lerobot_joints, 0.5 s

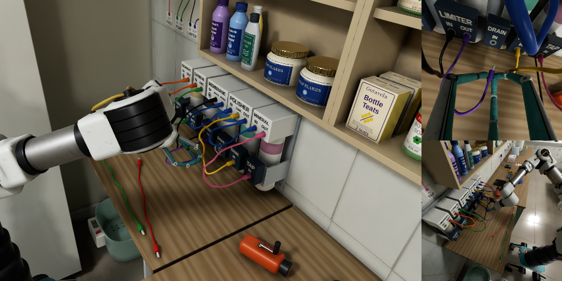R joints 127 36 -122 112 -115 66 12, 643 -145 108, 65 -12 -75, -30 -95 -11, 8, tips 0 -15 198, 8 5 198, 1 6 194. Torso joints 293. Base. Camera 126 -899 780, 51 67 -54, 82 -57 8
{"j1.pos": 127.1, "j2.pos": 36.3, "j3.pos": -122.4, "j4.pos": 112.5, "j5.pos": -114.6, "j6.pos": 66.0, "j7.pos": 12.4, "grip.pos": 4, "thumb_x.pos": 0.0, "thumb_y.pos": -15.4, "thumb_z.pos": 198.1, "index_x.pos": 7.6, "index_y.pos": 5.4, "index_z.pos": 198.1, "middle_x.pos": 1.1, "middle_y.pos": 6.1, "middle_z.pos": 194.3, "t1.pos": 292.7, "forward.pos": 0.0, "left.pos": 0.0, "turn_left.pos": 0.0}

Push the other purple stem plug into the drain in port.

{"j1.pos": 126.6, "j2.pos": 41.8, "j3.pos": -124.4, "j4.pos": 106.2, "j5.pos": -111.1, "j6.pos": 50.4, "j7.pos": -10.9, "grip.pos": 12, "thumb_x.pos": 0.0, "thumb_y.pos": 9.3, "thumb_z.pos": 189.1, "index_x.pos": -18.3, "index_y.pos": -11.0, "index_z.pos": 184.0, "middle_x.pos": 17.2, "middle_y.pos": -9.3, "middle_z.pos": 185.1, "t1.pos": 292.4, "forward.pos": 0.0, "left.pos": 0.0, "turn_left.pos": 0.0}
